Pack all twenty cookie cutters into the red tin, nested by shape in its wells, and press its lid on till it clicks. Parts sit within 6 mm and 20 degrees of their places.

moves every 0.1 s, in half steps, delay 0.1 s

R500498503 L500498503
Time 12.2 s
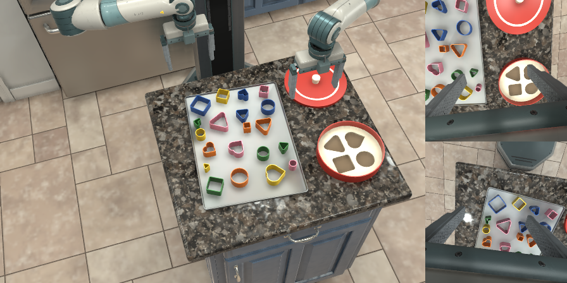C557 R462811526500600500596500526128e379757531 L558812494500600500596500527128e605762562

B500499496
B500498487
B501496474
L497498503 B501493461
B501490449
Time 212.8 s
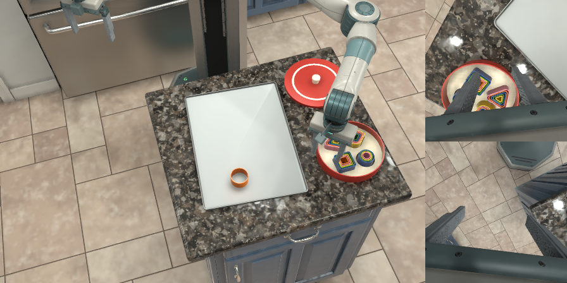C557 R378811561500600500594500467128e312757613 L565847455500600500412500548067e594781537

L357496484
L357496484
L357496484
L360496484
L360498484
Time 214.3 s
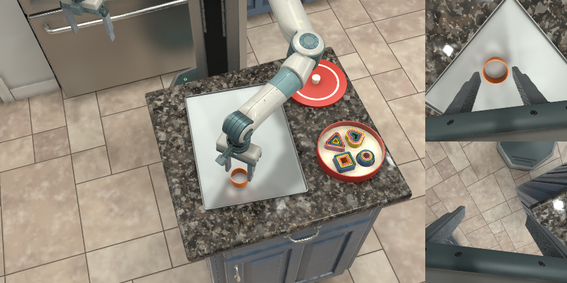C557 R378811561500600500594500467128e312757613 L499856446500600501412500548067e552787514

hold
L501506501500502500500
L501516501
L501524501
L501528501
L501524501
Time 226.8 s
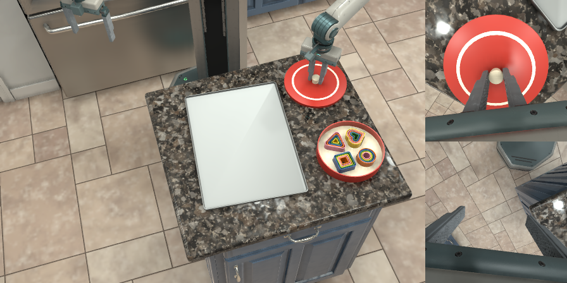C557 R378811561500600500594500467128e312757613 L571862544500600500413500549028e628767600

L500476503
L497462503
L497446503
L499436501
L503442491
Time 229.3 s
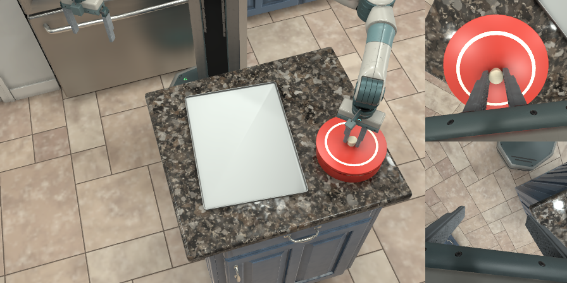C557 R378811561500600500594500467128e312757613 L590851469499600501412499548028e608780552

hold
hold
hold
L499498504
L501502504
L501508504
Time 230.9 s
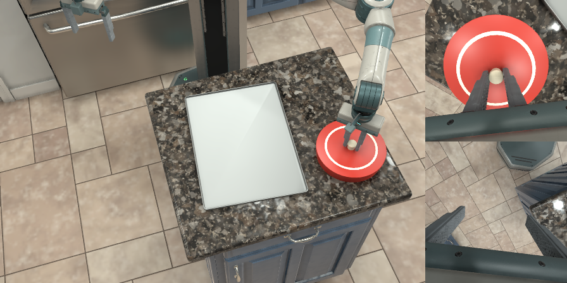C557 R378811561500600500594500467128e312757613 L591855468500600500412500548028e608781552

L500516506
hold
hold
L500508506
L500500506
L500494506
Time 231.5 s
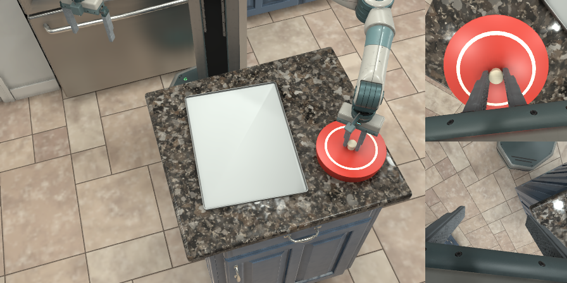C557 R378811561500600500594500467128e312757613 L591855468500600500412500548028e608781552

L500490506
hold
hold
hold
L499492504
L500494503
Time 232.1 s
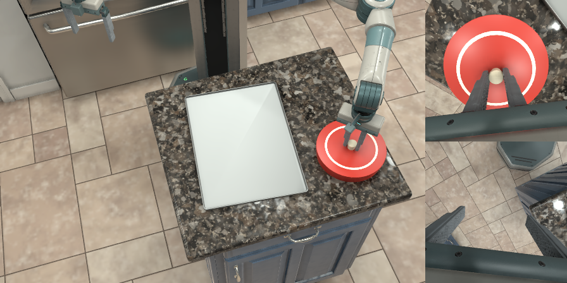C557 R378811561500600500594500466128e312757613 L591855469500600500413500549028e608781552

hold
L499496501500500500525
hold
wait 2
L499496504
L499484504
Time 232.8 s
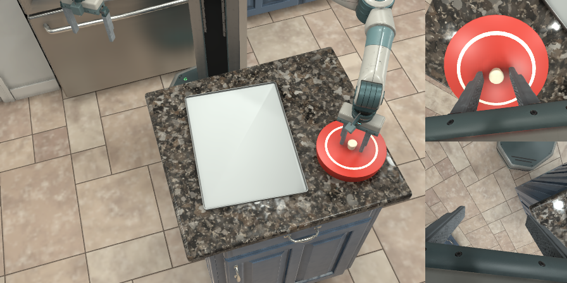C557 R378811561500600500594500467128e312757613 L591855469500600500413500548053e608781552

L499468504
L497450503
L499438504
L494442511
L489450523
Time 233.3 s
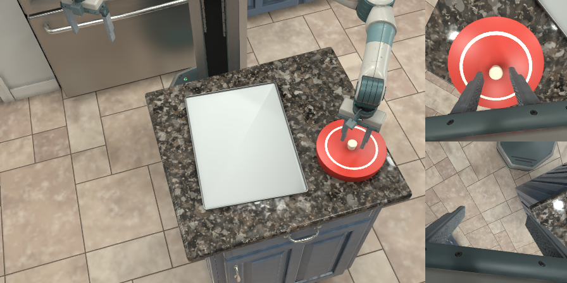C557 R378811561500600500594500467128e312757613 L591848469500600500413500549053e608780552

L481446540
L474432558
L466414575
L462404585
L463408584
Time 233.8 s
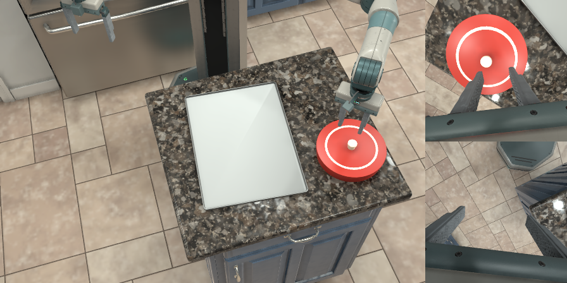C557 R378811561500600500594500467128e312757613 L587836477500600500413500549053e612776558

L466420575
L474440556
L482458538
L489476523
hold
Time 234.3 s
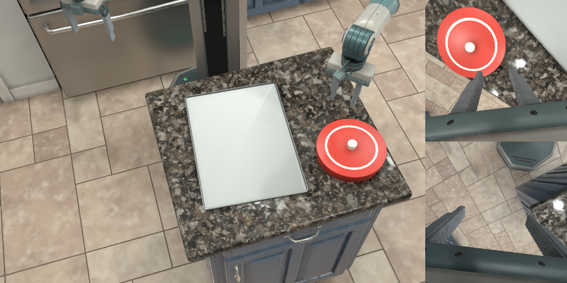C557 R378811561500600500594500467128e312757613 L581821490500600500413500548053e617773565

hold
hold
L499496504
hold
hold
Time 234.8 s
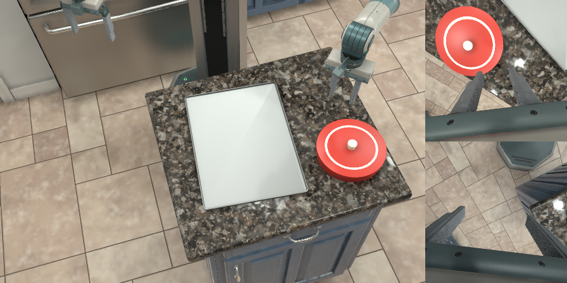C557 R378811561500600500594500467128e312757613 L580820491500600500413500548053e617773565

hold
L497496503
hold
hold
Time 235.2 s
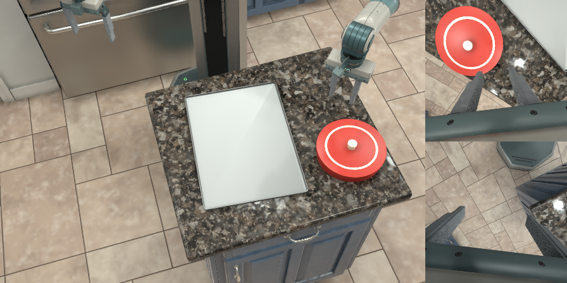C557 R378811561500600500594500467128e312757613 L580820491500600500413500548053e617773565

hold
hold
hold
hold
hold
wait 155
done
